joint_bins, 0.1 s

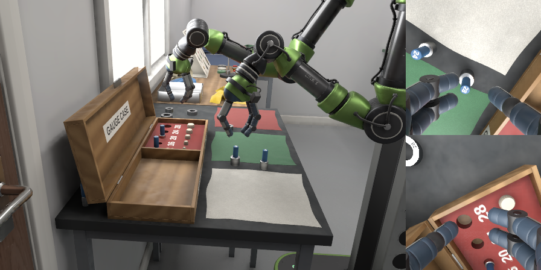R joints -14 25 90 -23 -82 -147, 650 -117 124, 0 0 -100, -92 38 0, 30, tips 0 -24 146, 12 23 147, -12 23 147. L joints -14 -5 129 -23 -90 -150, 447 173 118, 0 0 -100, 92 39 0, 30, tips 0 24 145, 12 -23 147, -12 -23 147. Torso joints 678. Base. Camera 497 1101 464, 5 -93 -36, -100 -6 3

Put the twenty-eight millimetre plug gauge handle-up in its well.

135 129 125 130 131 126 59 128 128 128 128 128 128 128 128 128 126 129 127 128 128 128 61 128 128 128 128 128 128 128 128 128 128 128 128 128
